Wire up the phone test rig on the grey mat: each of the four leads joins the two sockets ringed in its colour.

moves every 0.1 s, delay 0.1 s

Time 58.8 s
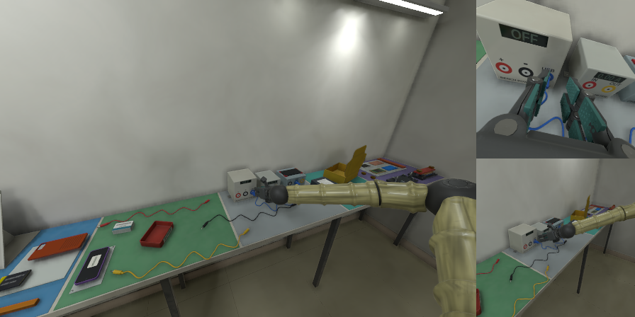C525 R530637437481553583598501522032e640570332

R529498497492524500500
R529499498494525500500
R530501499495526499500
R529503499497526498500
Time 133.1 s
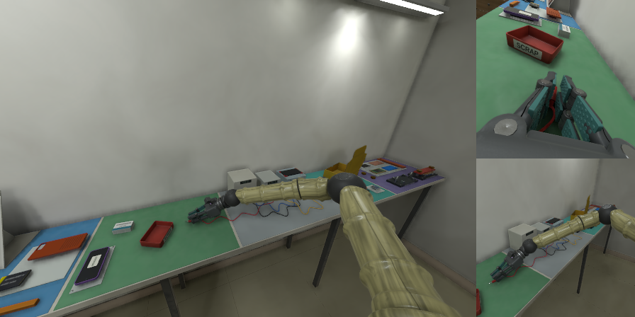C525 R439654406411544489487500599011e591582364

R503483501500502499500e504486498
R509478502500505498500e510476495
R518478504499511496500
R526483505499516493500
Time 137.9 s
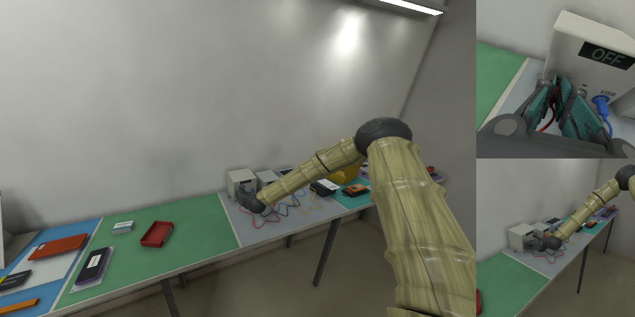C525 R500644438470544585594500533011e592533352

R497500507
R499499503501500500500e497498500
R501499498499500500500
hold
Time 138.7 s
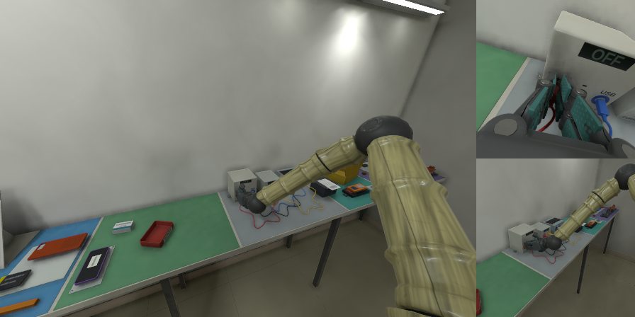C525 R500644437470544585594500533011e592532351

R500499498
R501497496
R503494493498500499500
R505488487497500498500
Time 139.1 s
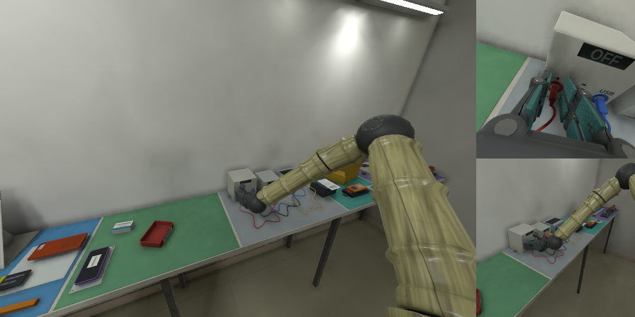C525 R500643436470545584594500533024e593531351

R506481481496500498512
R508473476494500498500
R510465474493500498514e499452469
R510461474493500497500
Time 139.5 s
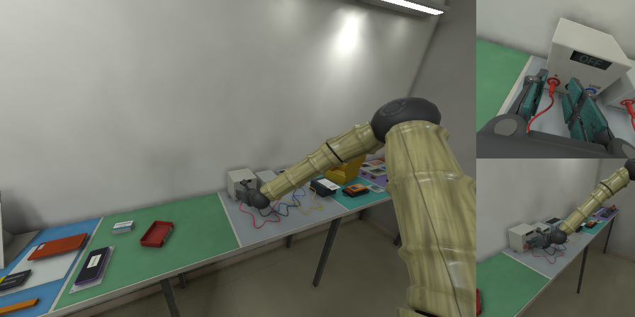C525 R504634428471551581594500534039e594520343

R508461476493500497510
R506466480494500497500
R506472485495500498500
R504481490496501499503
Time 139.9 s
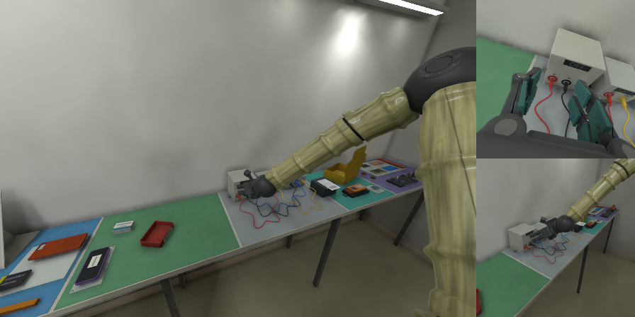C525 R507618418473559576594500534057e592500329

R502489493
R500495497499500499500
R500498500
hold
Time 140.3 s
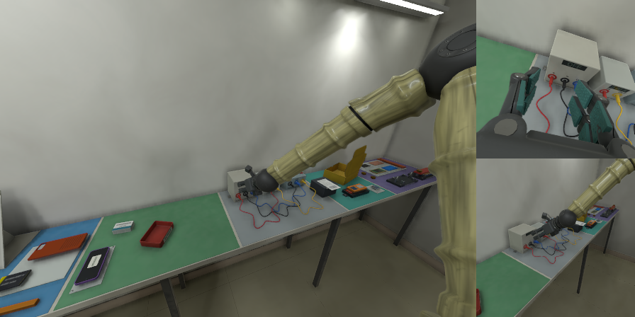C525 R508614416473562574594500534060e590493322

hold
hold
hold
hold
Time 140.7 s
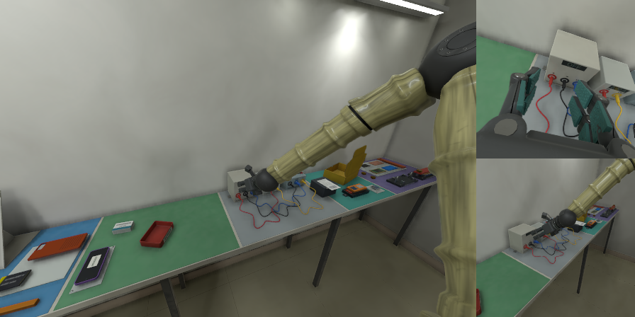C525 R508614416474562574594500534060e590492322

hold
hold
hold
hold
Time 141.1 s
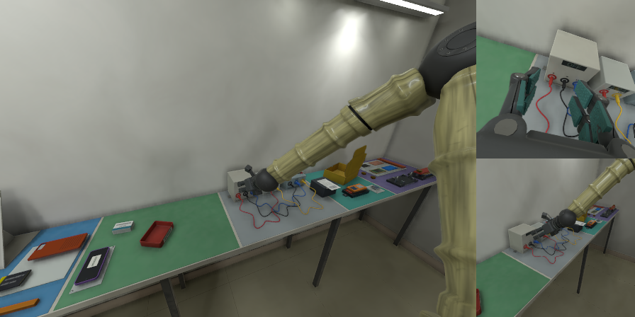C525 R508614416474562574594500534060e590492322

done
